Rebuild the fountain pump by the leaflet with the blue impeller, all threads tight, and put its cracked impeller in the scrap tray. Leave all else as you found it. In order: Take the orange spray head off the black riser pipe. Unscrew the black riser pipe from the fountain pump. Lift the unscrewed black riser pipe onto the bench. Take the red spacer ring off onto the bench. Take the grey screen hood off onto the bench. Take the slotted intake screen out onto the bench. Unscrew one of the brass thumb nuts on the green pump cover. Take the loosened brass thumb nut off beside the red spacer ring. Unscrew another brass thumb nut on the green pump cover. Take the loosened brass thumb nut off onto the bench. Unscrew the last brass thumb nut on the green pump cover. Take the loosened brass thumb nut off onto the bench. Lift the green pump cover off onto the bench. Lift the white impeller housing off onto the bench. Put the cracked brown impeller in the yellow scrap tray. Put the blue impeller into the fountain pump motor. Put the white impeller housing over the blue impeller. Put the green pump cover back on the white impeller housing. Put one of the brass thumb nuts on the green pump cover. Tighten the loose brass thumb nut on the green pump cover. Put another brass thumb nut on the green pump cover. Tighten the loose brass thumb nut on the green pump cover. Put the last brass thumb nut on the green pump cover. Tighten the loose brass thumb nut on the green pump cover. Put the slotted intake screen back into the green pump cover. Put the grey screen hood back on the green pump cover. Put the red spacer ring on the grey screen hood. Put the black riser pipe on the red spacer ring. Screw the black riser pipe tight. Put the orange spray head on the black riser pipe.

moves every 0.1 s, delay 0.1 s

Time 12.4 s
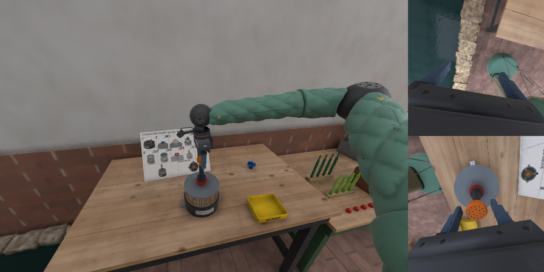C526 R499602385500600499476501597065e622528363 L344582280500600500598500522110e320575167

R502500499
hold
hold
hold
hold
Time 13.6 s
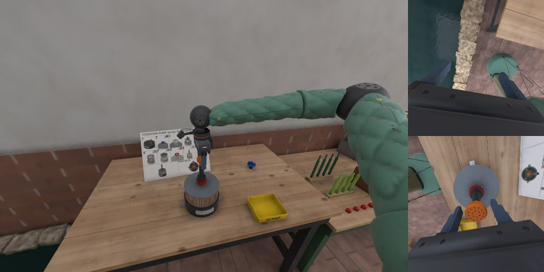C526 R499603386500600499476501597065e622529364 L344582280500600500598500522110e320575167

R501499499500500500460
R501499499500500500460
hold
hold
R501494499
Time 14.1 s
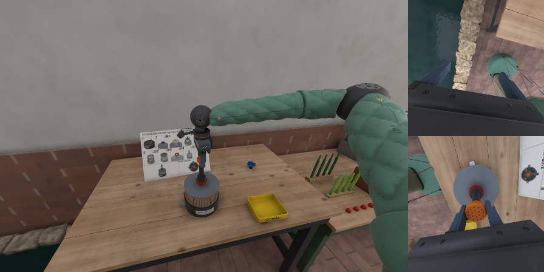C526 R499603386500600499476501597041e623529364 L344582280500600500598500522110e320575167

R501485499
R500472497500501500500
R497461495501504500500e494481497
R489469487500510500500e486481501
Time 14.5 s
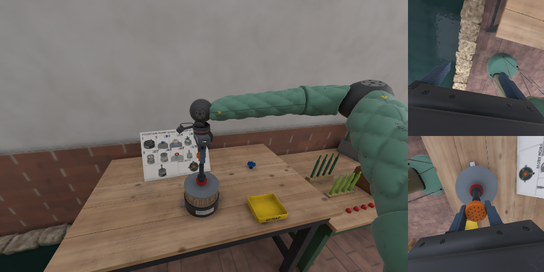C526 R499597385500600499477501597041e623527362 L344581280500600500598500522110e320575166

R478486478500517500500e476485507
R470505472500522500500e468491512
R467519470500525500500e463495514
R468528469500528500500e461498515
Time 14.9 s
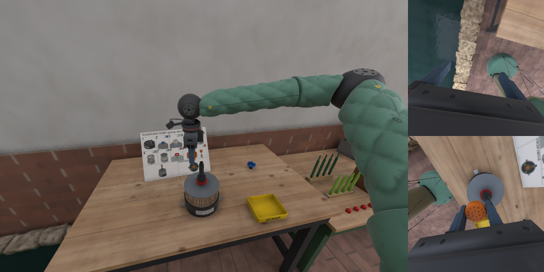C526 R488592376500600500505500600041e615519365 L344582281500600500598500522110e320575167

R471533470500528501500e461501515
R474536472500528501500
R476538474500528501500
R477541477500528501500
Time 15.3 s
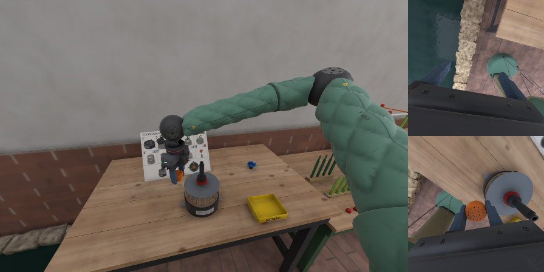C526 R476606364500600500542500591041e599519370 L344582280500600500598500522110e320575167

R479543479500528500500e458512513
R482545481500528500500
R484546483500528501500
R487547486500527501500
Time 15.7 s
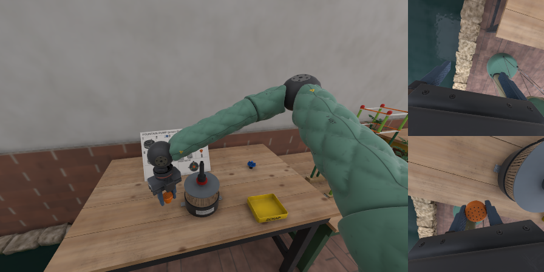C526 R466628354500600500580500560041e582524376 L344582280500600500598500522110e320575167

R490549488501527500500e468527511
R493547491501522500500e471526509
R495539495500514501500e480526507
R498528497500507501500e488521505
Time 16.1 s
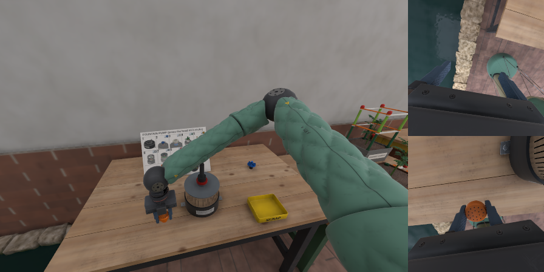C526 R461649350500600500596500529041e570535380 L345582280500600500598500522110e320575167

R501516498
R501506499
R501501499
R501499499500501500500
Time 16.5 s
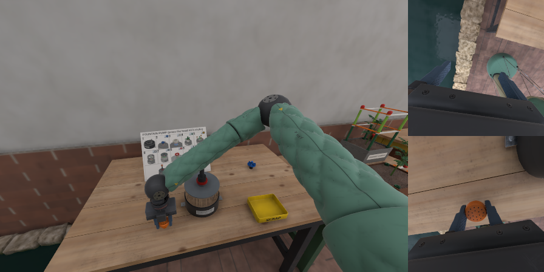C526 R461656349499600500597501525041e567540381 L345582280500600500598500522110e320575167

hold
hold
R501507500
R501516500
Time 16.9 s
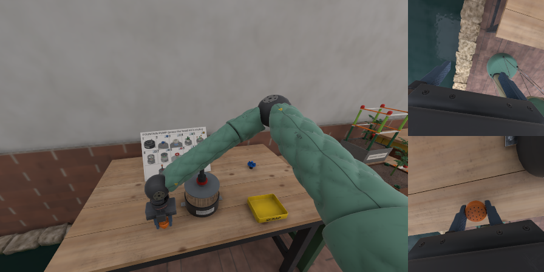C526 R461657349500600500597500524041e567540381 L345582280500600500598500522110e320575167

R501517499
R501513499
R502506499
hold
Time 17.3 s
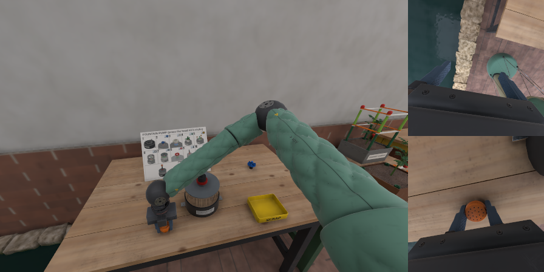C526 R461663349500600500597500524041e566545382 L345582280500600500598500522110e320575167

R501500499
hold
R501500499500500500519
hold
hold
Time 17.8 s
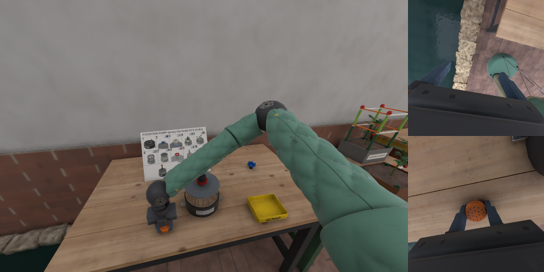C526 R461663349499600500597500524041e566546382 L344582280500600500598500522110e320575167

hold
R501496499
R501485499e499491499
R501471500e502482497
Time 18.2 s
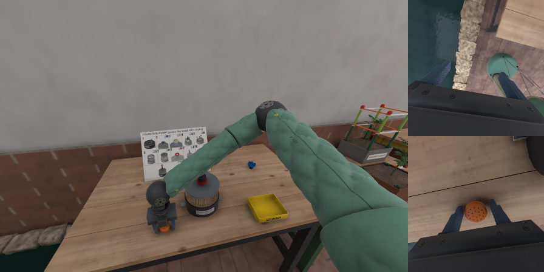C526 R461664349500600500597500524060e566546382 L345582280500600500598500522110e320575167

R502457501500504500500e507475495
R504449502500510500480e513473494
R507446505500518500500e516470492
R511449508500524500500e519472491
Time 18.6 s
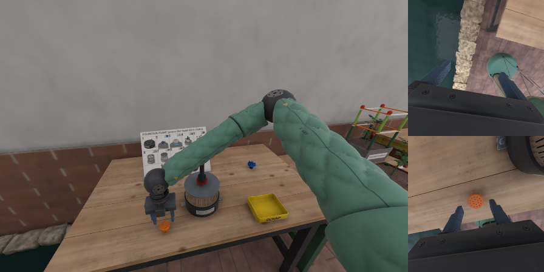C526 R461646350499600500599501517060e570534380 L345581280500600500598500522110e320575167

R514449512500528500500e524473490
R517452514499528500500e525475489
R521455517499527500500e527476487
R523456520500528499500
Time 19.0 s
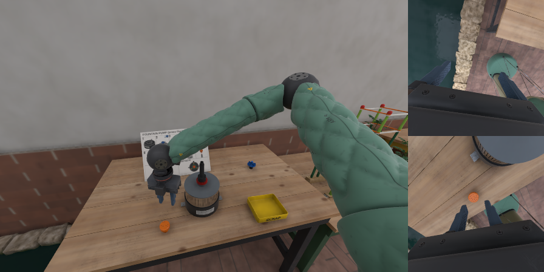C526 R467625355499600500597501477040e582521375 L344582280500600500598500522110e320575167

R526458522500528499500
R528460525500528500500
R530465527500528500500
R532469528500528500500e529487484
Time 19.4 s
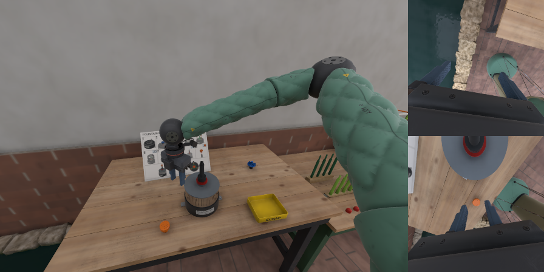C526 R477606365500600500579501438040e598511367 L344581280500600500598500522110e320575167

R534473530500527500500e528489484
R535479531500526499500
R533491529500521499500
R527505524500513500500
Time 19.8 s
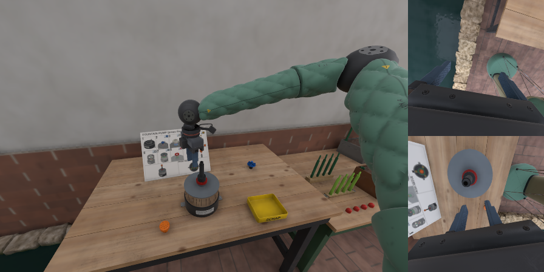C526 R492595379500600500546500411040e612506360 L344581280500600500598500522110e320575167

R517523515500506500500
R508538505e495516510
R502543500501500500500
R501539499
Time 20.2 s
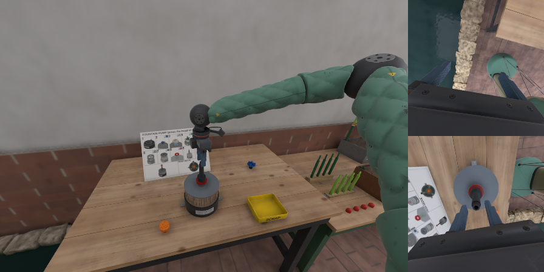C526 R499604386500600500535500406040e617511360 L344581280500600500598500522110e319575167

R502528499
R502518498
R501508499
R501502499
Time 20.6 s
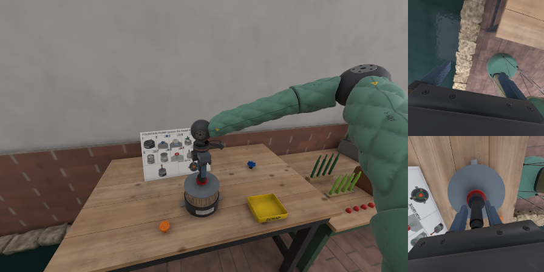C526 R499618386500600500535500406040e616517363 L344581280500600500598500522110e320575167

hold
hold
hold
R501499499500500500460
hold
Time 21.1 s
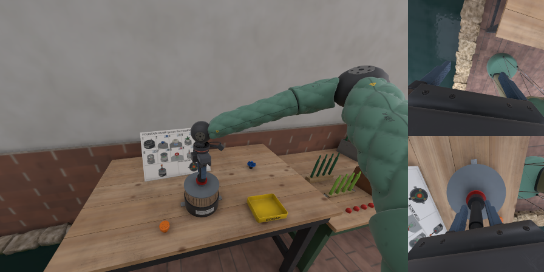C526 R499619386500600500535500406040e615518363 L344581280500600500598500522110e320575167

hold
hold
R501499500500496500500
R501499500500477500500e498503503
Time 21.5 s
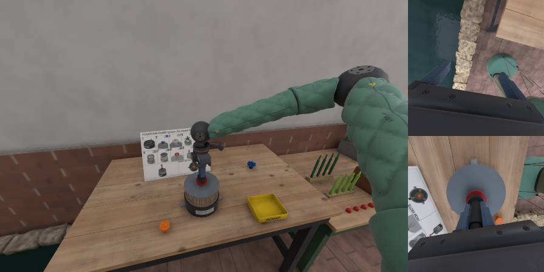C526 R499619386500600500535500406021e615518363 L344581280500600500598500522110e320575167

R501498500500457500500
R501498500500447500500
R501498500500445500500e502512504
R501498500500445500500
